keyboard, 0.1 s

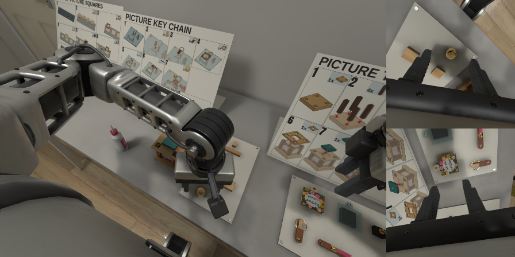R 294 321 139, -1 100 0, -49 0 -87, 40. L 21 411 159, 0 100 0, -100 0 4, 64. Base. Head 25 50. Camera 462, 0 77 64, 100 0 0

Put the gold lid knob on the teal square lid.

-
